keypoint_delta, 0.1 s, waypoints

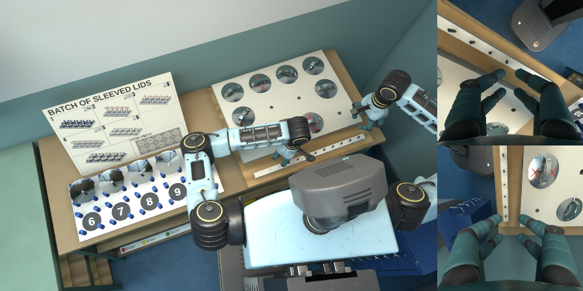R 485 1051 495, 0 100 0, -35 0 94, 25, tips 19 -21 131, 19 21 131, -19 20 131, -19 -21 131. L 234 1157 404, -1 100 0, -63 -1 -77, 14, tips 19 15 131, 19 -15 131, -19 -15 131, -19 14 131. Base. Camera 2057, 0 93 36, 100 0 0

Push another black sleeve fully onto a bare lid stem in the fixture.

R499500500502500496499500504i500500500m500500500r500499500 L511520499499500497505499504i500500500m500501500r500500500 B500500500
